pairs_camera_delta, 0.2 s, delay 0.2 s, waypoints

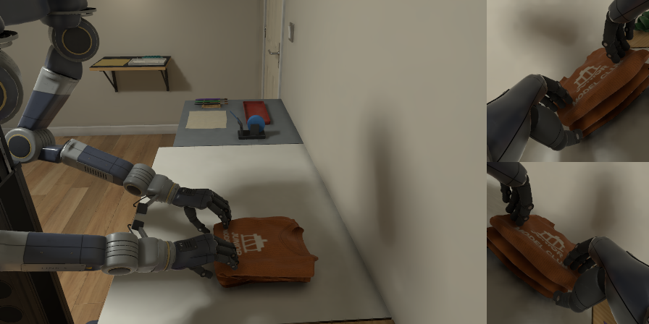R -57 241 815, 46 67 58, 80 -60 5, 45, tips 15 17 125, 21 77 126, 4 77 125, -13 77 122, -28 79 109. L -75 175 941, 50 80 34, -86 39 34, 45, tips 15 -16 125, 21 -76 126, 4 -76 126, -13 -77 121, -28 -80 110. Base. Camera 661, 0 -88 -47

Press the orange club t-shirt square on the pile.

R: position x=-1 y=-1 z=-1 rotation rx=-0.2 ry=-0.4 rz=+0.7 grip=+8 thumb thumb_x=+0 thumb_y=-5 thumb_z=+0 index index_x=+0 index_y=+5 index_z=+0 middle middle_x=+0 middle_y=+5 middle_z=+0 ring ring_x=+0 ring_y=+5 ring_z=+0 little little_x=+0 little_y=+4 little_z=+0 | L: position x=-1 y=-2 z=-2 rotation rx=+0.0 ry=-0.4 rz=+0.7 grip=+8 thumb thumb_x=+0 thumb_y=+4 thumb_z=+0 index index_x=+0 index_y=-5 index_z=+0 middle middle_x=+0 middle_y=-5 middle_z=+0 ring ring_x=+0 ring_y=-5 ring_z=+0 little little_x=+0 little_y=-4 little_z=+0 | base forward=+0 left=+0 turn_left=+0.0
